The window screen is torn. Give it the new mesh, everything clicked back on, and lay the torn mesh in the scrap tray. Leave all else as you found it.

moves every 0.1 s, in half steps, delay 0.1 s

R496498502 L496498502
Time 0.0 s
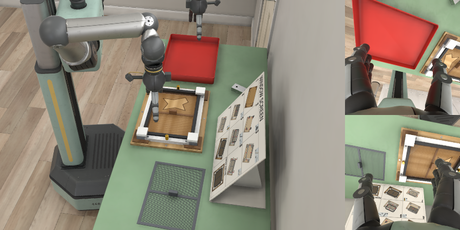C543 R490738518500600500491500600126t500425645i523574647m500574647r477574647e414666519 L530739647500600500509500400126t500576645i523426647m500426647r477426647e467672688

R496494502 L497496504
R499486503e504488500 L497488504e503492496
R499476503e506476499 L496476502e503478496
R496464502e504466498 L496466502e503466496
R496456502e504460500 L496458502e501462493
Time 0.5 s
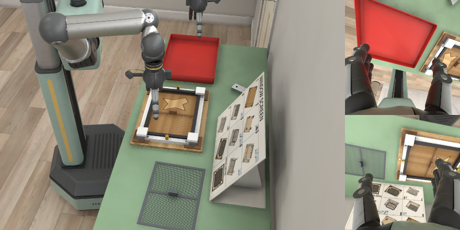C543 R490734518500600500491500600126t500425645i523574647m500574647r477574647e414663519 L530736647500600500509500400126t500576645i523426647m500426647r477426647e467669687

R498448501e504454505 L497448504e498458487
R499448503e505454506 L497448504e499458489
R497452504e504456505 L496452502e500460491
R497454504e504458500 L498456501e501460493
R496456502e504458498 L498458501e502460495
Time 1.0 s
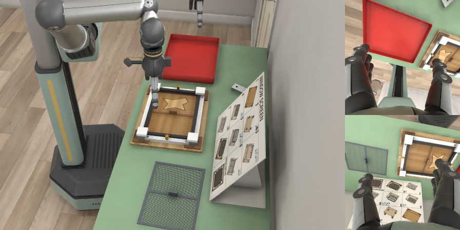C543 R490720518500600500491500600126t500425645i523574647m500574647r477574647e414649520 L531721647500600500509500400126t500576645i523426647m500426647r477426647e466655686

R498456501e504458500 L496458502e503460496
R498456501e504458500 L496456502e502462495
R497456504e504458500 L496456502e502460495
R497456504e504458498 L496458502e501460497
R496454502e504458500 L497456504e500460496
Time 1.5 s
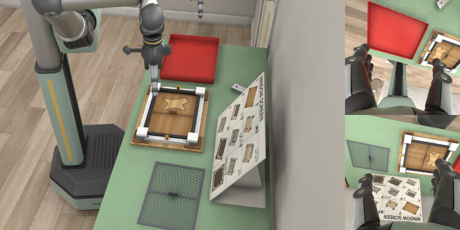C543 R490708518500600500491500600126t500425645i523574647m500574647r477574647e414637520 L531710647500600500509500400126t500576645i523426647m500426647r477426647e466643686

R496456502e504458500 L497456504e502462495
R496456502e504458500 L496456502e502460495
R496456502e504458500 L496458502e502460495
R499456503e504458500 L496458502e503460496
R497458504e506460499 L496460502e504462498
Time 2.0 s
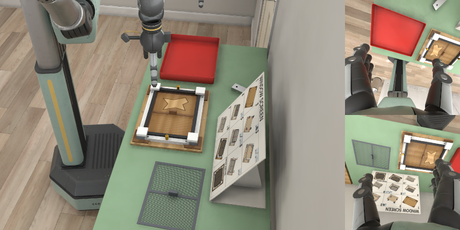C543 R490698518500600500491500600126t500425645i523574647m500574647r477574647e414628520 L531699647500600500509500400126t500576645i523426647m500426647r477426647e466633686

R497464504e505462496 L497464504e504464500
R496472502e504468494 L497472504e506468504
R496484502 L496484502e504484500
L496494502e503498496
Le500504496
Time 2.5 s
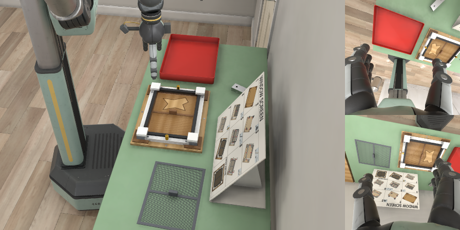C543 R490691518500600500491500600126t500425645i523574647m500574647r477574647e414619519 L530692647500600500509500400126t500576645i523426647m500426647r477426647e467624688

hold
hold
hold
B500495497
B500486493
R498500496 B499476487
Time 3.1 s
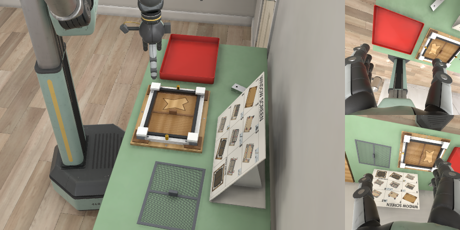C543 R489690517500600500492500600126t500425645i523574647m500574647r477574647e413619516 L531692645500600499509499400126t500576645i523426647m500426647r477426647e468624684

B498466482
B498457477
B498451474
B497447471
B496445471
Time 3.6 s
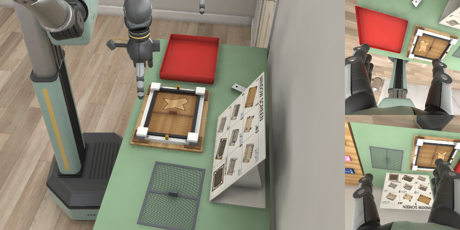C543 R482691490500600500499500600126t500425645i523574647m500574647r477574647e406619497 L532692616500600500501500400126t500576645i523426647m500426647r477426647e471624661

B497445471
B497447471
B497452473
B498458477
B499465481
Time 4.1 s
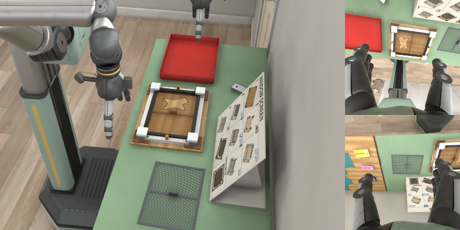C543 R465691451500600501510499600126t500425645i523574647m500574647r477574647e391619467 L529692570500600500490500400126t500576645i523426647m500426647r477426647e473624623

B499474486
B499485492
hold
hold
hold
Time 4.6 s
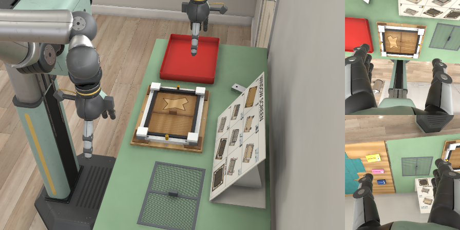C543 R457691436500600501514499599126t500425645i523574647m500574647r477574647e384619455 L526692552500600500486500401126t500576645i523426647m500426647r477426647e473624608

hold
hold
hold
hold
hold
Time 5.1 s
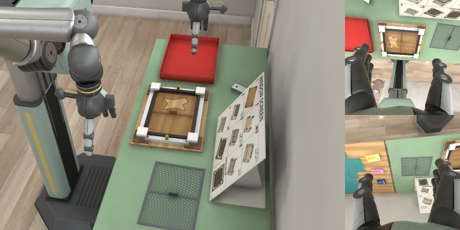C543 R457691436500600500514500599126t500425645i523574647m500574647r477574647e384619455 L526692553500600500486500401126t500576645i523426647m500426647r477426647e473624607

hold
hold
hold
R496502497
R494506496502502499500
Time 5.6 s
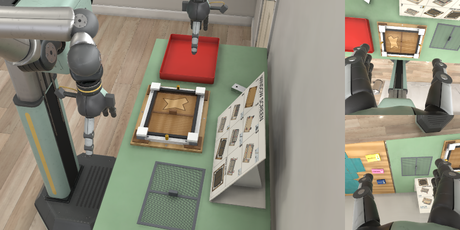C543 R458691437500600500514500599126t500425645i523574647m500574647r477574647e384619455 L526692554500600500486500401126t500576645i523426647m500426647r477426647e473624608

R493512494505502496500
R490518494506504495500
R489526492507504497500
R489534490509504496500
R490542489512506492500
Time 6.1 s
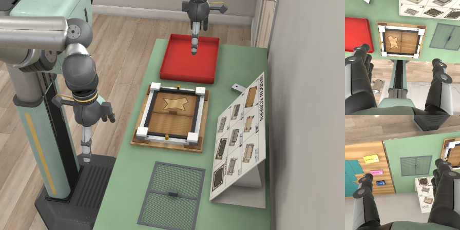C543 R456696434503600506517494598126t500425645i523574647m500574647r477574647e380625450 L526692553500600500486500401126t500576645i523426647m500426647r477426647e473624608

R492550493514506491500
R495560498516504492500
R500566504516502492500
R508572512518502491500e493576457
R516578524520500491500e498588454
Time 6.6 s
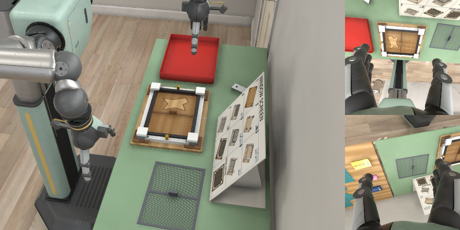C543 R455713433511597520520478595126t500425645i523574647m500574647r477574647e375643439 L526692553500600500486500401126t500576645i523426647m500426647r477426647e473624608

R522582534520496491500e506592457
R527582543518490491500e515592462
R534580553517484490500e526594466
R538574562516478488500e533590471
R538564566512472488500e540584477
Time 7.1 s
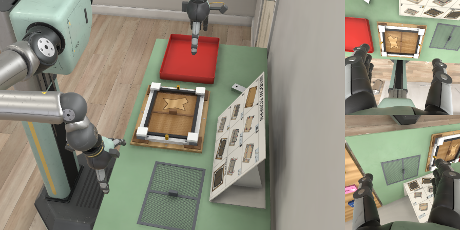C543 R463736444517591539509459591126t500425645i523574647m500574647r477574647e379667429 L526692553500600500486500401126t500576645i523426647m500426647r477426647e473624608

R541558573510468489500e555580481
R547552580507464488500e565568487
R550546587505460487500e574564492
R548538588502460486500e581552497 Le501504493
R546530589498456487500e588536503
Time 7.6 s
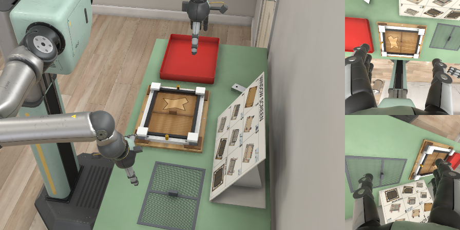C543 R476752465511585551474453584126t500425645i523574647m500574647r477574647e396685426 L526692553500600500486500401126t500576645i523426647m500426647r477426647e473624608

R548522592495452485500e596522508
R543516586491454486500e597514514
R536512576490456487500e588500518
R533508571487456486500e592492521
R530504559482456486500e587478525
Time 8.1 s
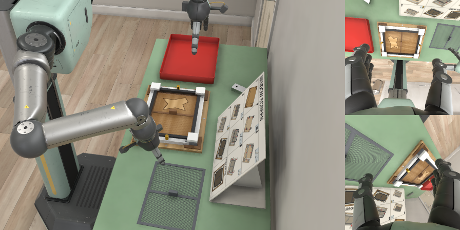C543 R488758487500588548435464567126t500425645i523574647m500574647r477574647e421687430 L526692553500600500486500401126t500576645i523426647m500426647r477426647e474624608

R525500548481458487500e578470530
R525496539479460488500e576466530
R522496527477464489500e566460531
R520494519477466489500e558456534
R519492513478468491500e550454532
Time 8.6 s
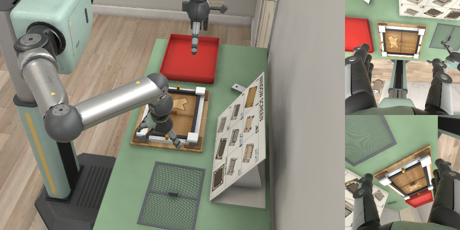C543 R496758498495596528411483542126t500425645i523574647m500574647r477574647e440677438 L526692553500600500486500401126t500576645i523426647m500426647r477426647e473624608

R518490505478472491500e541454531
R517488499479476492500e538456533
R516486497481480493500e532462531
R514488496483482492500e526468527
R508490494484486494500e519472522
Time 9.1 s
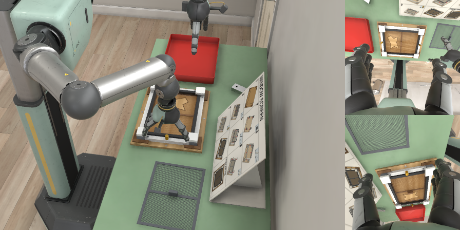C543 R501756497498600509402496521126t500425645i523574647m500574647r477574647e449666446 L526692553500600500486500401126t500576645i523426647m500426647r477426647e473624608

R506490495488490497500e516476519
R505492497492492497500e511484515
R504494498495496498500
hold
hold
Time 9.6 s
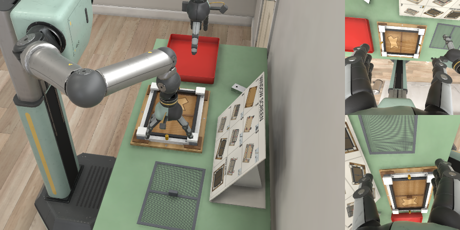C543 R503754495500600500401500514126t500425645i523574647m500574647r477574647e451662449 L526692553500600500486500401126t500576645i523426647m500426647r477426647e473624608

hold
hold
R497496504
R495496504
R495496504
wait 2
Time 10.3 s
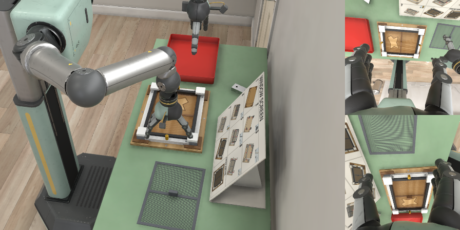C543 R503754496500600500401500514126t500425645i523574647m500574647r477574647e451662449 L526692553500600500486500401126t500576645i523426647m500426647r477426647e473624608

hold
Li500497499r500497499
Li500488494r500488494
Li500482490r500482490
Li500481489r500481489
Li500486491r500486491
Li500489492r500489492
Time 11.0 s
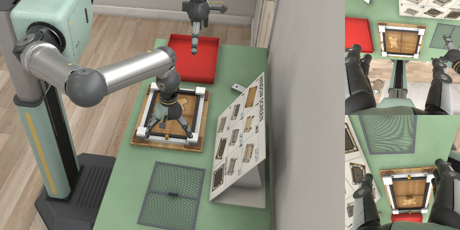C543 R503754496500600500401500514126t500425645i523574647m500574647r477574647e451662449 L526692553500600500486500401126t500576645i523408637m500426647r477408637e473624608

Li500491493r500491493
Li500494495r500494495
hold
Ri500504499r500504499
Ri500512494r500512494
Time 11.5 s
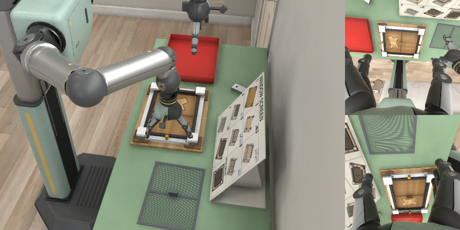C543 R503754496500600500401500514126t500425645i523575646m500574647r477575647e451662449 L526692553500600500486500401126t500576645i523398629m500426647r477398629e473624608

Ri500518490r500518490
Ri500519489r500519489
Ri500514491r500514491
Ri500512491r500512491
Ri500508493r500508493
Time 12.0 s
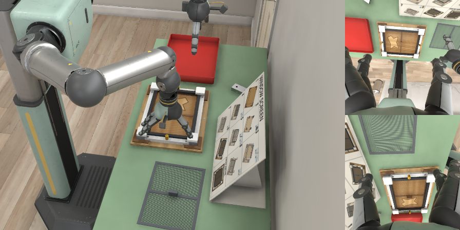C543 R503754496500600500401500514126t500424645i523596635m500574647r477596635e451662449 L526692553500600500486500401126t500576645i523398629m500426647r477398629e473624608

Ri500506495r500506495
Rt500501500m500499500 L497500504t500499500m500501500
R504502509t500505500m500496500e510490513 L498512510500492500500t500496500m500505500
R513508518501500502500t500508500m500492500e523484525 L500530518500482500500t500492500m500508500e511506519
R524516528499500503500t500510500m500490500e537492536 L506552531501470502500t500490500m500510500e515506531
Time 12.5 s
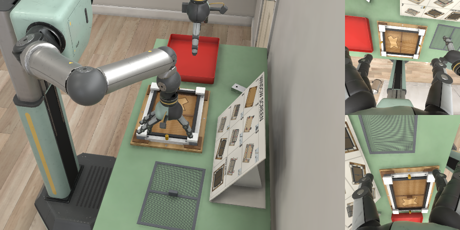C543 R504755497499600501401499514123t500429645i523603629m500569647r477603629e453660451 L526695554500600500493500400123t500572645i523398629m500431647r477398629e475625610

R535520537500500504500t500511500m500490500 L508568540503458501500t500489500m500510500e520510537
R539524541500500504500t500509500m500490500 L510582544503450501500t500491500m500511500e525518539
R542528542500500504500t500508500m500489500 L510586544501448502500t500492500m500511500e532530540
R542528542502500504500t500506499m500489499 L509586547501448502500t500494500m500511500
R542526542502500504500t500506499m500489499 L511584546503448501500t500494499m500511500
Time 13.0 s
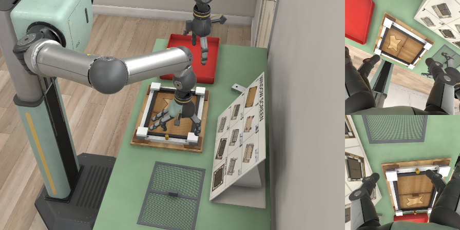C543 R516762508495600501401495514094t500441646i523603629m500553647r477603629e465663464 L530718566497600502537503407094t500559646i523398629m500447647r477398629e482631622

R539528541500500504500t500506500m500489500 L510584544503448501500t500494499m500511500
R537532540t500507500m500489500 L509586547503448501500t500493499m500511500
R531534534501500502500t500508500m500489500 L509586547503448501500t500492500m500512500
R520534524501500502500t500509500m500495500 L510586544503448501500t500491500m500505500
R510532513t500509500m500495500 L510586544503448501500t500491500m500505500
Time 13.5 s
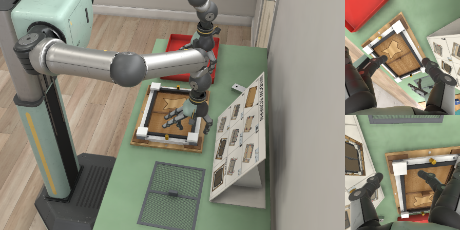C543 R525771517491600501401491514070t500450645i523603629m500538646r477603629e475670478 L533742578494600503577506437070t500550645i523398629m500462647r477398629e492647632

R502524504t500509500m500496500 L509584542503448501500t500491500m500504500
R498514501t500509499 L509584542503450501500t500491500
Rt500509499 L509584542503452501500t500491500
Rt500504499i500499501m500491499r500499501 L506580537501458502500t500495499i500501501m500510498r500501501
Rt500500501i500499500m500499500r500499500 L505570529500468500500t500500499i500499500m500501500r500499500
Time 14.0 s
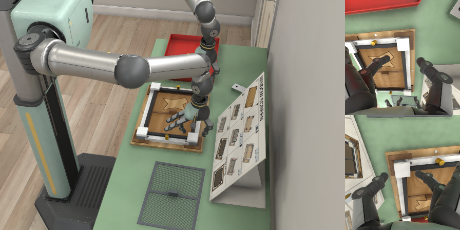C543 R526775517491600501401491514054t500462644i523603629m500533646r477603629e475672479 L536766589491600502597509478053t500538645i523398629m500467647r477398629e497663640

Rt500502500 L503556516502480499500t500498500m500499500
Rt500503500 L498540505t500498500
Ri500501499r500501499 L497520499
Rt500502500i500500501r500500501 L498506501499500498500
Ri500500501 Lm500499500
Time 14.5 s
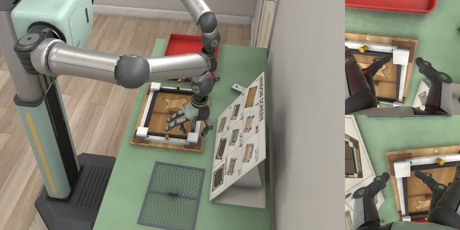C543 R526775517491600501401491514052t500464645i523603629m500533646r477602629e475672479 L537775591491600502599509487052t500536645i523399630m500467647r477399630e498670641

Ri500500501r500500501
hold
hold
R497500499i500501499r500501499 L497496499
R496500497i500502498r500502498 L495496498
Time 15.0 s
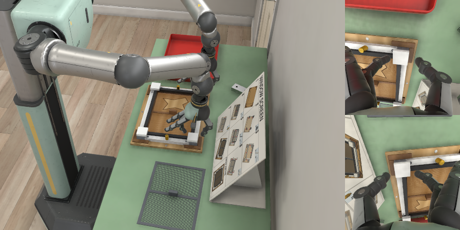C543 R526775517491600501401491514052t500464645i523601631m500533646r477601631e475672479 L536775592491600501599509487052t500536645i523399630m500466647r477399630e498670641

hold
R497498499
hold
L498498501
R496500497 L496500502
R493508494 L490506502501500502500
R490516494 L486516504
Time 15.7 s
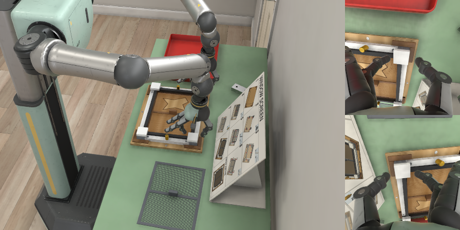C543 R525776516491600501401491514052t500464645i523601631m500533646r477601631e475672478 L536776592491600502599509487052t500536645i523399630m500466647r477399630e498670641

R493526494 L490526502
R496526497t500503500i500502498m500498500r500502498 L496526502t500498500i500499499m500503500r500499499
R498518501t500505500m500495500 L498518501t500495500m500505500
R498508501 L498508501
Rt500505500m500495500 Lt500495500m500505500
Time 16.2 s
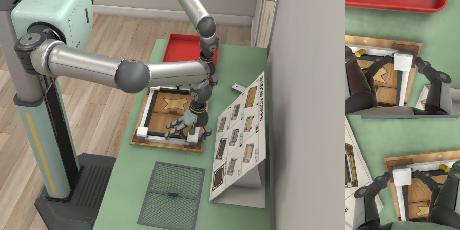C543 R525782516491600501401491514047t500466645i523600631m500531646r477600631e475676478 L535781592491600502599510487047t500534645i523399631m500469647r477399631e499673641

Rt500505500m500495500 Lt500495500m500505500
Rt500505500m500495500 Lt500495500m500505500
Rt500505500m500495500 Lt500495500m500505500
Rt500501500m500499500 Lt500501500m500505500
R498500501500496500500t500504499i500502498m500493498r500502498 L498498501500504500500t500497499m500506498
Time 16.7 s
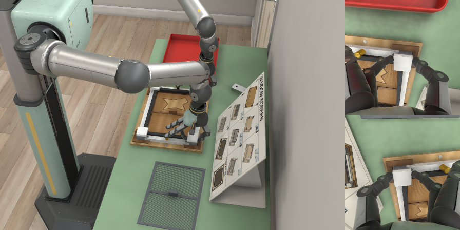C543 R525782516491600501401491514037t500471645i523600631m500526647r477600631e475676478 L535781592491600502599510487037t500529645i523399631m500474647r477399631e499673641

R498500501500486500500t500509498i500499501m500485496r500499501 L498498501500514500500t500492498i500501501m500514496r500501501
R498498501500478500500t500513496i500495504m500480493r500495504 L500500500500524500500t500486496i500505504m500519493r500505504
R500498500500476500500i500493505m500481494r500493505 L500498500500526500500i500508506r500508506
R500498500500480500500t500514496i500493505m500481494r500493505 L500498500500520500500t500486496i500508506m500519493r500508506
R498496501i500493505r500493505 L498496501500510500500i500507505m500519494r500507505
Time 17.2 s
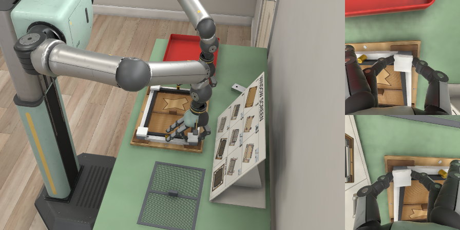C543 R525782516491600500400491497035t500472645i523593637m500524646r477593637e476675480 L535781592491600503595510469034t500528644i523406636m500476646r477406636e499672639

R498490501i500493504r500493504 L497492499500500500500t500487497i500507504r500507504
R496482500500508500500i500493504r500493504 L496484500500490500500i500507504r500507504
R496474500500518500500i500494503r500494503 L496474502500482500500i500506504r500506504
R496466500499526498500i500493504r500493504e496482495 L496464502500474500500i500507504r500507504
R496466502499526498500e496484495 L496464500500474500500
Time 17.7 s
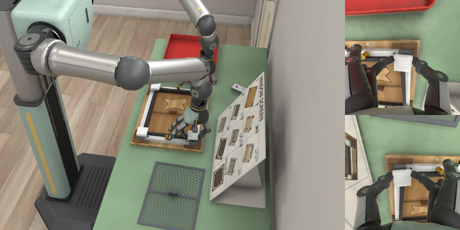C543 R525777516492600500401492508035t500472645i523584642m500524646r477584642e475672478 L535776592490600502598510480034t500528645i523415642m500476646r477415642e498670641

R496480500500514500500i500494503r500494503 L495480503500486500500i500502501r500502501
Li500502501r500502501
hold
hold
hold
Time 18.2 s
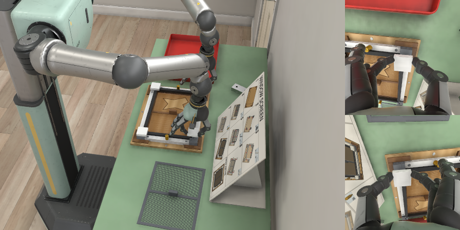C543 R525774516492600501401492514035t500472645i523578645m500524646r477578645e474671477 L535774592490600502599510486034t500528645i523419644m500476646r477419644e498669642

L497498499
R496498502
R496498502
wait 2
R485490496 L486490509501500497500
R469482490501502497500 L473482517
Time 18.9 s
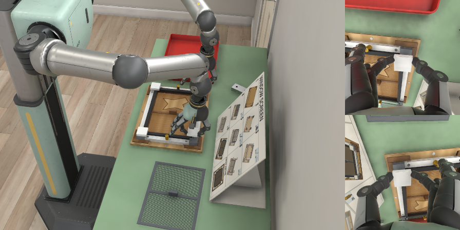C543 R525774516491600501401491514035t500472645i523578645m500524646r477578645e474671477 L535774592490599502599510486034t500528645i523420644m500476646r477420644e498669642

R446484484500502496500 L454484528498500496500
R427490477500500496500 L434492538498500496500
R415496474500498496500 L426494546499500494500
R409498472498500496500 L424496549e475490569
R409498470498500496500 L420498551500500496500e473492564
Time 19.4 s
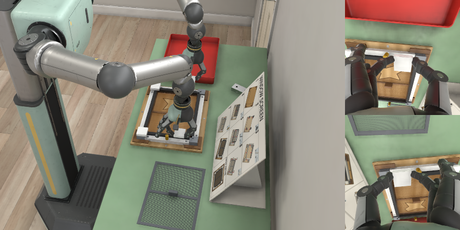C543 R507772510496600501401495514035t500472645i523578645m500524646r477578645e463669459 L519771602495600501599505486034t500528645i523420644m500476646r477420644e492666661

R411502471500500496500 L421500548500500496500e471498565
R414516472500500496500 L423506547500500496500e471506560
R422530475500500496500 L430514544500500496500e473510555
R447550485 L452530529e487520533
R472564493 L476544514500500500500e501526511
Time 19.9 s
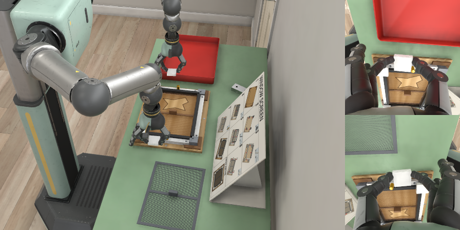C543 R486775503500600500401500514035t500472645i523578645m500524646r477578645e451671447 L501773613499600501599501486034t500528645i523420644m500476646r477420644e485666675

R492562497 L494552505e509530496
R497550499 L501552502e511530490
R498530501 L498546501
R496512502t500510498m500485496 L496536500t500490498m500514496
R496502502t500503499m500495499 L496522500499500498500t500497499m500505499e503524501
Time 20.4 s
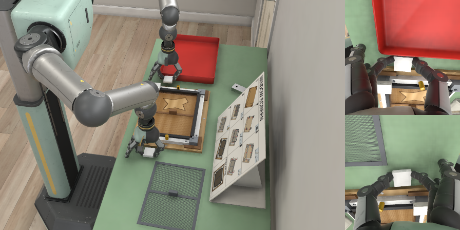C543 R483790502500600500401500514035t500472645i523578645m500524646r477578645e453679447 L498787615499600501599501486034t500528645i523420644m500476646r477420644e487675675

Rt500499500m500501500 L496512502t500501500m500499500
hold
Rt500499500 Lt500501500
Rt500499500m500500499 Lt500501500m500500499
Rt500497500m500502500 L497498499t500503500m500498500
